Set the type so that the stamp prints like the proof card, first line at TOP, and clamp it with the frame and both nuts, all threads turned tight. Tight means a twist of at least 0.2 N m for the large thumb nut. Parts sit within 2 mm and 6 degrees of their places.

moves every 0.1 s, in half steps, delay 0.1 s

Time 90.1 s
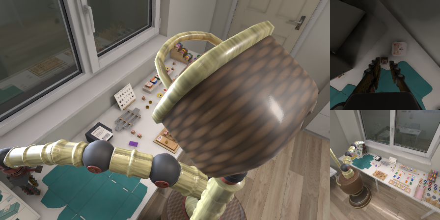C546 R355752357500600500479500598028e455651343

R503518497501504501485
R504510499
R504504499
hold
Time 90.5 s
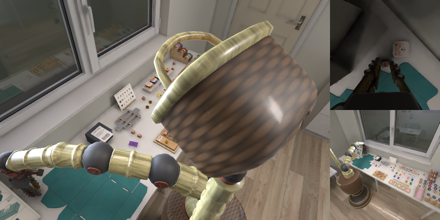C546 R355755357500600500480500598026e454652343

hold
hold
hold
hold
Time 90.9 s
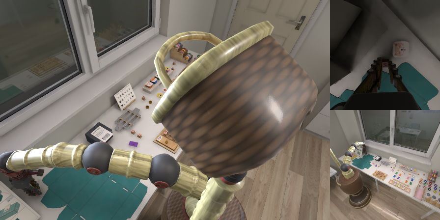C546 R355755357500600500480500598018e454652343

R506470500500500500493
R510446504500502500504
R534426519500512500500
R570430537500524500500
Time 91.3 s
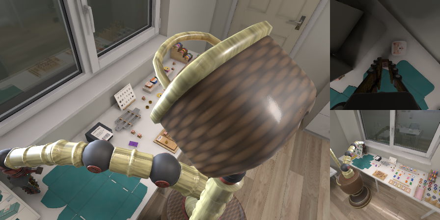C546 R357747358500600501484499599018e457645344

R597446555500534500500
R616468565499540499500
R620490569499542499500
R620494569500542497500
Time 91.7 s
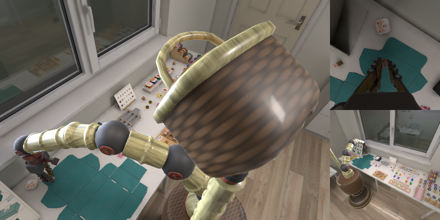C546 R376740369499600500507500600018e468628348

R620496569500544497500
R621494570500544497500
R621494570501544499500
R621494570501544499500
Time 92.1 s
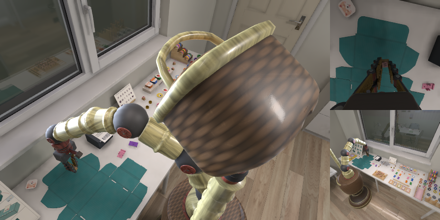C546 R403740385499600500540501592018e486612356

R621496567501544499500
R620496569500542497500
R620494569500542497500
R621494570500544497500
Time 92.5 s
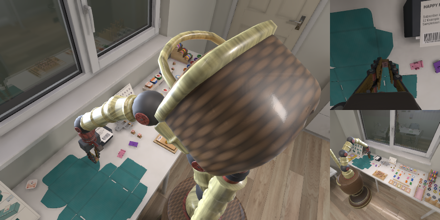C546 R428740399499600499566501575018e500604361

R621494570501544499500
R618496570501544499500
R618496570501542499500
R618494570501542499500
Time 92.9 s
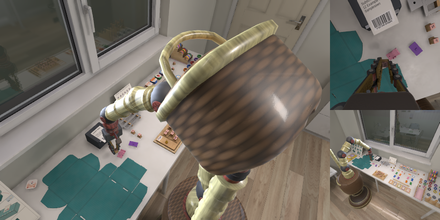C546 R449740412499600500584501554018e510600365

R620494572500544497500
R620496572500544497500
R620496572500544497500
R620496572503542497500
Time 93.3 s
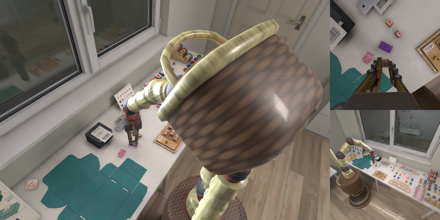C546 R477740428499600499598501522018e525597371

R620494572503542497500
R620496572501544499500
R620496572501544499500
R620496572500544497500
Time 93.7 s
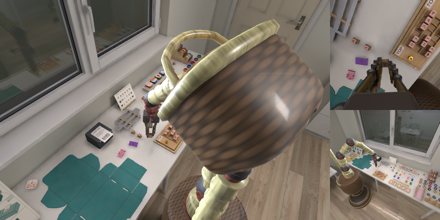C546 R501739443499600500600501491018e535596377

R620496572501542496500
R620496572501542496500
R618500573501544499500
R613506570501542499500
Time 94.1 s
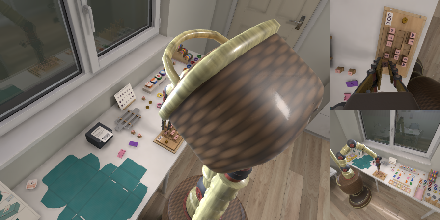C546 R526739457499600499592501461018e545598384

R587516554501532499500
R556522535503520497500
R527518515
R509506506501502499500
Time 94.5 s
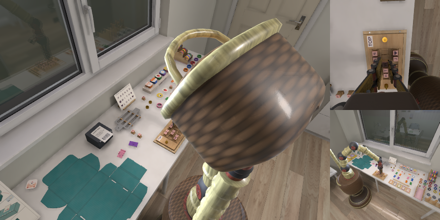C546 R539743465499600500584500446018e550601390

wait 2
R499496499
hold
R497496497
R494496497
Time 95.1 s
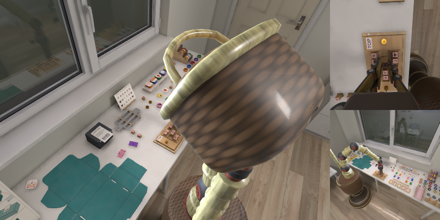C546 R539744465500600500584500446018e550601391

hold
hold
hold
R500510497
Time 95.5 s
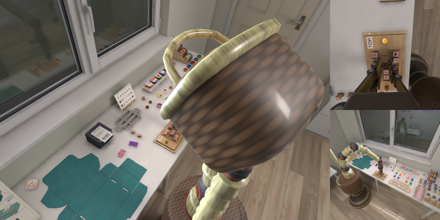C546 R538744465500600500584500446018e550601391

R501524496
R501528496
R500522497
R500520497
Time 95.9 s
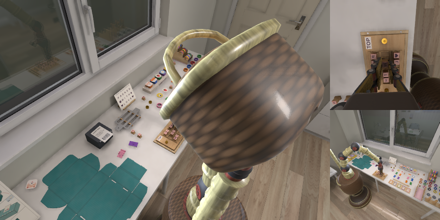C546 R539748465499600500584500446018e550603393

R500518497
R500512497
hold
hold
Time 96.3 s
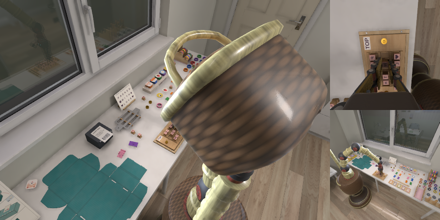C546 R539751465500600500584500446018e549605395

hold
R499500499500500500510
R499500499500500500505
hold
hold
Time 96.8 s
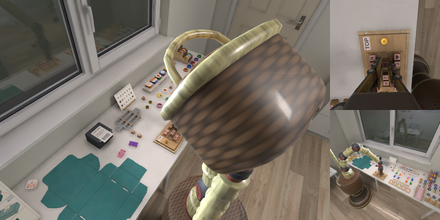C546 R539751465500600500584500446019e549606395

hold
hold
R500494497
R500492497
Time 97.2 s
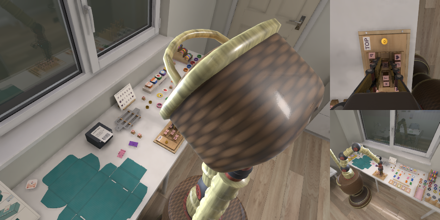C546 R539752465500600500584500446023e549606395

R500482497
R500464497
R490452487500496500500
R470454471500486500500
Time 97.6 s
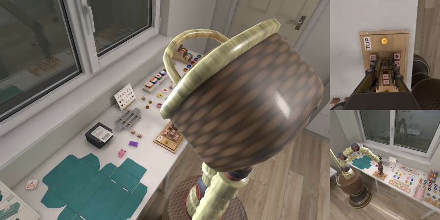C546 R539749465500600500584500446023e549604393

R445468447500474500505
R421482426500464503500
R407494412499458504500
R401498407499456504500
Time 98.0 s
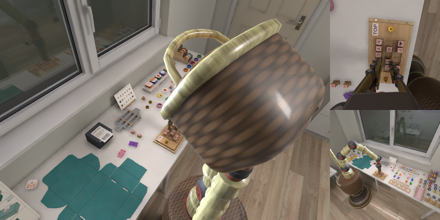C546 R526742453499600500593501464025e544597382

R402498405499454504500
R402496408499454504500
R404498407497454506500
R402498408497454506500
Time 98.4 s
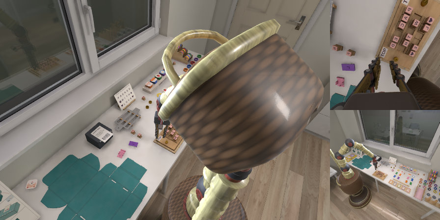C546 R506742435498600499600502495028e537594372

R402498408500454506500
R402498408500454506500
R402498405499454507500
R402498408499454507500
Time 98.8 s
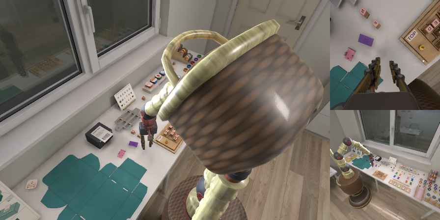C546 R485742416496600499596504528028e530593364

R402498411499454507500
R404498410499454507500
R402498408500454506500
R402498408502454507500
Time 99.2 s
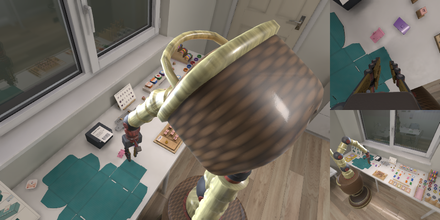C546 R467743399494600497584507554028e524593358

R402498408500456508500
R404498410499456507500
R402498411500454506500
R401498410502454507500
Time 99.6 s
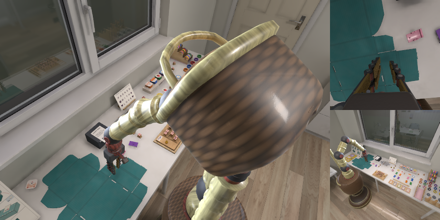C546 R445743378491600496560508580028e512596350

R401498410502454507500
R402496408500454508500
R401496410500454508500
R401498410503456508500
